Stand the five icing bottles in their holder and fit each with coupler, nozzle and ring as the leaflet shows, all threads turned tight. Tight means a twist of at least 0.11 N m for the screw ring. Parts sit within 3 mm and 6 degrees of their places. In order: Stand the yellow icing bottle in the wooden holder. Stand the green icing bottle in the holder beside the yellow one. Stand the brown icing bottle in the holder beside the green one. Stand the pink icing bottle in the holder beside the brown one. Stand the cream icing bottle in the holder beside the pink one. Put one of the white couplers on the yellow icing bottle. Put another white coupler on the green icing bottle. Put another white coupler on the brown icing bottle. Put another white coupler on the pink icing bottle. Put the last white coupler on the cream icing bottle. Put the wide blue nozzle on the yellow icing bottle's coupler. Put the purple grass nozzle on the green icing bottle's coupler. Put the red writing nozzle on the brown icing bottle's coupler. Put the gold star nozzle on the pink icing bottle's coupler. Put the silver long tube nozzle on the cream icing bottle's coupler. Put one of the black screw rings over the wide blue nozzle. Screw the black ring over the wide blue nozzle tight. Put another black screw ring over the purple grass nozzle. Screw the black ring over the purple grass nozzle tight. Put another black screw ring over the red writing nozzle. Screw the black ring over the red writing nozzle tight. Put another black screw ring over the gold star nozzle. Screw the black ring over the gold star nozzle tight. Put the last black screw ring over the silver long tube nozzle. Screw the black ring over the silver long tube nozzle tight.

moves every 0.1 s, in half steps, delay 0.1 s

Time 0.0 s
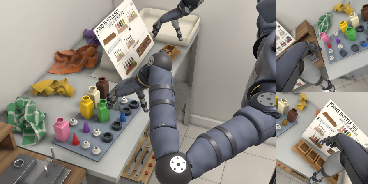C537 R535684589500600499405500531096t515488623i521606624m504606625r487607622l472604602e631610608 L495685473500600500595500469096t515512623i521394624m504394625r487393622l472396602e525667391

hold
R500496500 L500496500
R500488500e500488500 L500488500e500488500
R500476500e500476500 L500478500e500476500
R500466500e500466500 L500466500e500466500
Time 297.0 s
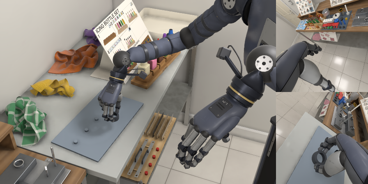C537 R480724513500600500455500411036t515521624i524571625m506572625r490540560l479540554e557672574 L539637383500600500590500544096t515512623i521394624m504394625r487393622l472396602e618620344

R535450592498492499500r500501497l500500498e539456569
R534452594500492500500
R534452594501492498500
R534452594501494498500r499501499l500501499
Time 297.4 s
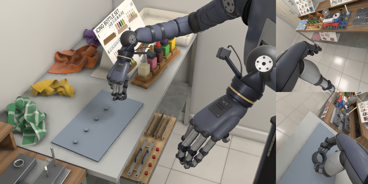C537 R488713534499600500460499408036t515521624i524571625m506572625r491541557l479540552e567661588 L539638383500600500590500544096t515512623i521394624m504394625r487393622l472396602e619620344

R534452594501494498500
R534454594501492498500
R534454594501492498500r500502499l500501499
R535454595501494498500
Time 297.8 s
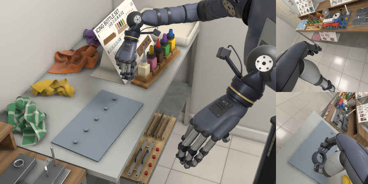C537 R495703554500600500465500406036t515521624i524571625m506572625r490542556l478541551e577654596 L539638383500600500590500544096t515512623i521394624m504394625r487393622l472396602e619620344

R535452595501494498500
R535454595501494498500
R535456595499494497500
R535458595499494497500
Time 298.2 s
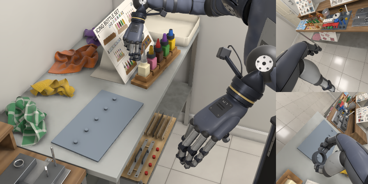C537 R503692574500600500470500405036t515521624i524571625m506572625r490543556l478542551e584651598 L539638383500600500590500544096t515512623i521394624m504394625r487393622l472396602e619620344

R534462594501494498500
R528478576
R521492553
R511500528
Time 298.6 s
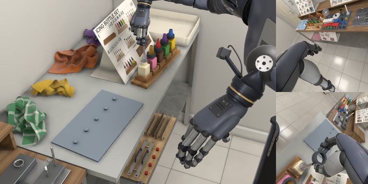C537 R509687590500600500473500404036t515521624i524571625m506572625r490543556l478542551e588649600 L539637383500600500590500544096t515512623i521394624m504394625r487393622l472396602e619620344

R504500509500500500500
hold
R500500500
R500506500501498498500
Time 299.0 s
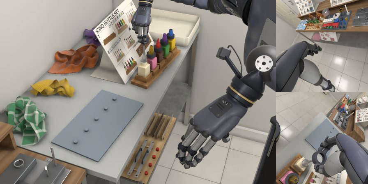C537 R509687591500600500473500404036t515521624i524571625m506572625r490543556l478542551e588649600 L539638383500600500590500544096t515512623i521394624m504394625r487393622l472396602e618620344

R500530500501484498500
R499554502500470500500
R499568502500464500500
R500572500500464500500
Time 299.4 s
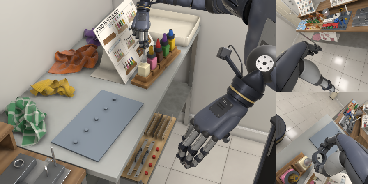C537 R509697592500600500491500400036t515521624i524571625m506572625r490543556l478542551e583649599 L539637383500600500590500544096t515512623i521394624m504394625r487393622l472396602e618620344

R500568500500464500500
R500560500500464500500e463494498
R500548500500474500500
R500538500500486500500
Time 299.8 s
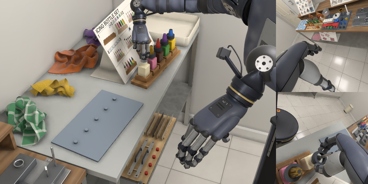C537 R509710592501600500515500401036t515521624i524571625m506572625r490543556l478542551e576649599 L539638383500600500590500544096t515512623i521394624m504394625r487393622l472396602e618620344

R500528500
R500516500
hold
R500502500t500514497m501493499
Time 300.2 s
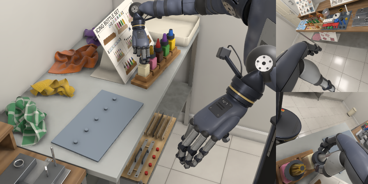C537 R509714592501600500518500402036t515521624i524571625m506572625r490543556l478542551e574650598 L539637383500600500590500544096t515512623i521394624m504394625r487393622l472396602e618620344

hold
R500502500
R500502500500506500500
R499504497500544500500
R499504497500586500500
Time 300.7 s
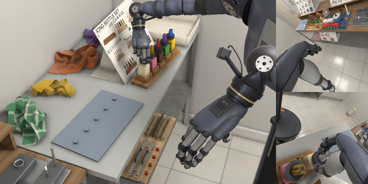C537 R509714591500600500512500401036t514521624i524570625m507572625r490543556l478542551e577651598 L539638383500600500590500544096t515512623i521394624m504394625r487393622l472396602e618620344

R500502500500606500500
R499502502502610501500e600532479
R497502501502610501500
R497502501500610500500
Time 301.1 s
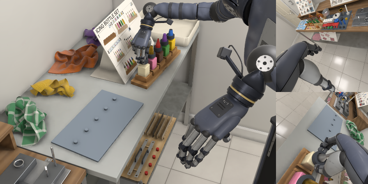C537 R509714591501600501440501420036t514520624i524570625m507571625r490543556l478542551e598658593 L539637383500600500590500544096t515512623i521394624m504394625r487393622l472396602e618620344

R499502502499608502500
R501502503501606503500e561536455
R501502503502604501500t503516497i499494499m499494498
R499502502502604501500e516572425
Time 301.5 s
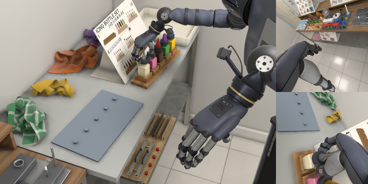C537 R509714591501600500401501486036t514520624i524570625m507571625r490543556l478542551e611666584 L539638382500600500590500544096t515512623i521394624m504394625r487393622l472396602e619620344

R499502502500606500500
R501502503500608500500
R501502503502610501500
R501500503502612501500
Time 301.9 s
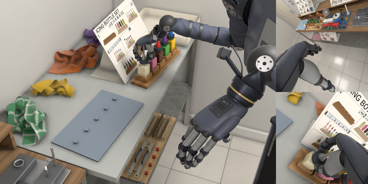C537 R508714591500600499420501560036t515521624i524571625m506572625r490543556l478542551e605684564 L539637382500600500590500544096t515512623i521394624m504394625r487393622l472396602e618620344

R502500501501610498500
R502500501501608498500
R502500501501574498500
R503500499501530498500
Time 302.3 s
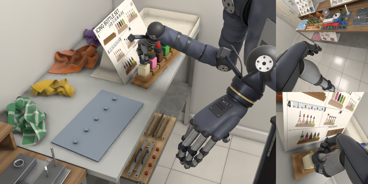C537 R508714592500600500485500599036t515521624i524571625m506572625r490543556l478542551e586692549 L539638383500600500590500544096t515512623i521394624m504394625r487393622l472396602e618620344

hold
R503500502500502500500
R502500501
Rt501513498
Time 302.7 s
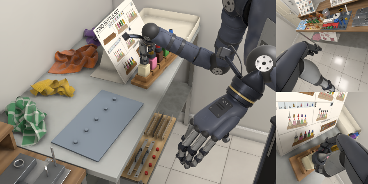C537 R509714592500600500491500600036t515521624i524571625m506572625r490543556l478542551e585692548 L539637383500600500590500544096t515512623i521394624m504394625r487393622l472396602e618620344

R498500499t501505499i500497499m500497499
R500496500t500499500i500501500m500501500
Rt500498500i500502500m500502500
R501494498500498500500t500497500i500503500m500503500
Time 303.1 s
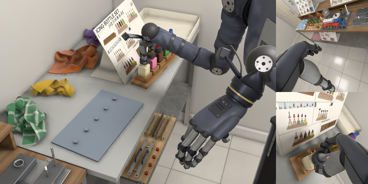C537 R509714592501600500491500600038t515519624i524572625m506572625r490543556l478542551e585692548 L539638383500600500590500544096t515512623i521394624m504394625r487393622l472396602e618620344

R501496498500464500500t500497500i500504500m500504500e538492526
R501498498500420500500t500497500i500504500m500504500
R503498502500398500500
R503498502499392502500i500502500r500499502l500499501e593448586
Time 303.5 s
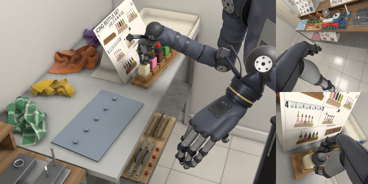C537 R509713591501600500455500589046t515516624i524576625m506577625r490543556l478542551e598688557 L539638382500600500590500544096t515512623i521394624m504394625r487393622l472396602e618620344

R501498503499390502500r500498506l501498505
R499498502499390502500r500498504l500498504
R497498501497394501500r500497504l501498506
R499498502497396501500r500498504e510410593
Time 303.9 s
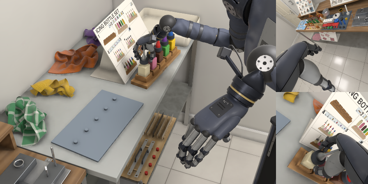C537 R509713591501600501404501529047t515515624i524577625m506578625r490541560l478540555e611671579 L539637383500600500590500544096t515512623i521394624m504394625r487393622l472396602e618620344

R499498502499396502500l501499504
R499498502499398502500e462440561
R499500502497396501500r500500502
R497502501497392501500r500501501
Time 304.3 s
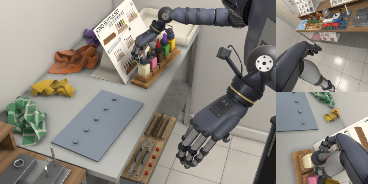C537 R509713592501600501411502454047t515515624i524577625m506578625r490539564l479539559e604658593 L539637383500600500590500544096t515512623i521394624m504394625r487393622l472396602e618620344

R496502500497392501500r500501501
R496502500499392502500r500501501
R498502499500392500500
R499500497500392500500
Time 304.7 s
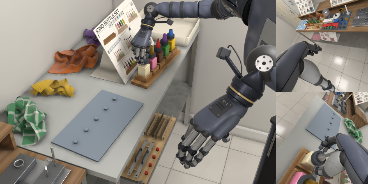C537 R509714592500600500472500404048t515515624i524577625m506578625r490540566l479539559e583652598 L539637383500600500590500544096t515512623i521394624m504394625r487393622l472396602e618620344

R500498500500422500500
R499498502500466500500
R502500501500492500500
hold
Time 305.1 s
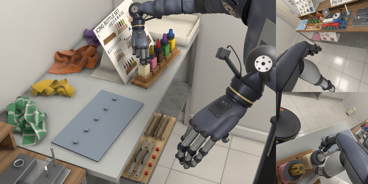C537 R508714591500600500518500402048t515515624i524577625m506578625r490540566l479539559e574648599 L539638382500600500590500544096t515512623i521394624m504394625r487393622l472396602e618620344

hold
hold
R499502497
R499502497
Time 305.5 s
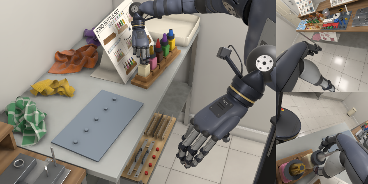C537 R509714592500600500518500402048t515515624i524577625m506578625r490540566l479539559e574648599 L539637383500600500590500544096t515512623i521394624m504394625r487393622l472396602e618620344

hold
hold
R500500500t500505500i500495500m500495500
hold
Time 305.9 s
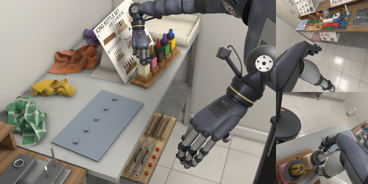C537 R509714591500600500518500402046t515516624i524577625m506577625r490540566l479539559e574648598 L539637383500600500590500544096t515512623i521394624m504394625r487393622l472396602e618620344

Rt500505500i500495500m500495500
Rt500499500i500495500m500495500
Rt500499500i500495500m500495500
Ri499500500m500495500
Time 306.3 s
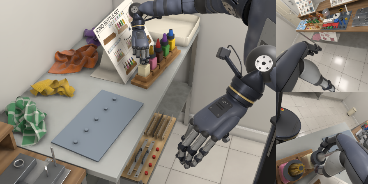C537 R508714591500600500518500402038t515517624i524571625m506570625r490540566l479539559e574648598 L539638383500600500590500544096t515512623i521394624m504394625r487393622l472396602e618620344

Ri500502500m500495500
Rt501505500i500498500m500499500
Rt501510498i500494499m500497498r500500498l500501499
Rr500500497l500500497
R500500500500510500500t500507499i499496499
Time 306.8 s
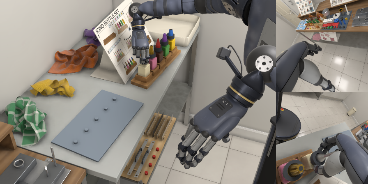C537 R508714591500600500518500402036t515519624i524570626m506569625r490540565l479539559e574648598 L539638383500600500590500544096t515512623i521394624m504394625r487393622l472396602e618620344

R500500500500548500500t500508499i499495499m500496499r500500497l501500497
R500500500500588500500t501510499i499494499m500495499r500500497l501501497e580526496
R502500501500606500500
R502500504500608500500t501512499m500495499r500500497l500500498
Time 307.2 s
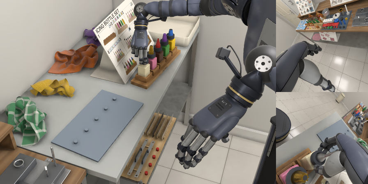C537 R508714591501600500473500404036t514519624i524570625m507568625r490540561l479540555e588653597 L539637383500600500590500544096t515512623i521394624m504394625r487393622l472396602e618620344

R501500503502608501500t502513498i499493499m499494498l500500498
R502502501502606501500t503514498m499493498r500501497l500500498
R502502501500604500500t503514497i499492498l500501498e575544455
R502502501500604500500e556560440
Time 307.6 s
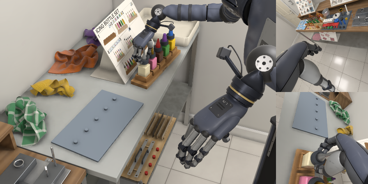C537 R508714592501600500412501452035t514519624i524570626m506568625r491541558l479540553e606660590 L539638383500600500590500544096t515512623i521394624m504394625r487393622l472396602e618620344

R503502499502604501500r499501499l500501499
R501502498502602501500e515574420
R501502498502604501500
R501502498501608498500r500501499l500501499
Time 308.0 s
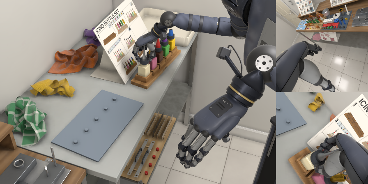C537 R509714592500600499404500527035t515520624i524570625m506568625r490542557l479541551e611676573 L539637383500600500590500544096t515512623i521394624m504394625r487393622l472396602e618620344

R501500498501608498500
R499500497501608498500
R500502496501608498500
R500500496501604498500
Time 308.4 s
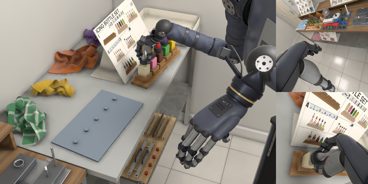C537 R509715592499600499453500588035t515519624i524570625m506568625r490542556l478542551e595690553 L539638383500600500590500544096t515512623i521394624m504394625r487393622l472396602e618620344

R500500496501568498500
R498500496502526497500
hold
R500500500498500499500
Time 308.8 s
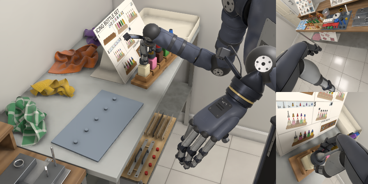C537 R509715592500600501491499600035t515519624i524570625m506568625r490542556l478542551e586692547 L539638382500600500590500544096t515512623i521394624m504394625r487393622l472396602e618620344

hold
Rt501514498r500501500
Rt500511498i499493498m500495498
R499498497t500504499i500497499m500498499
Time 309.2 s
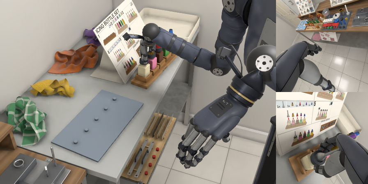C537 R509715592500600500491500600035t515519624i524570625m506568625r490543556l478542551e586692547 L539638383500600500590500544096t515512623i521394624m504394625r487393622l472396602e618620344

R499496497t500499500i500501500m500501500r500499500
Rt501498500i500502500m500502500r500499500
R501494498500496500500t501497500i500504500m500503500
R501496498500460500500t501496500i500504500m500504500e541492532
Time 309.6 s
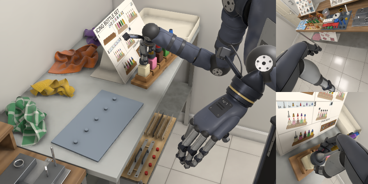C537 R509714592500600500491500600039t515517624i524572625m506570625r490542556l478542551e586692547 L539637383500600500590500544096t515512623i521394624m504394625r487393622l472396602e619620344

R500498500500418500500t500497500i500506500m500508500r500499502l500500503
R502498501500396500500t500499500r500498506l500499503
R501498503500392500500t500501500r500500505l501498506
R499500502499390502500r500499503l500499503e578430598
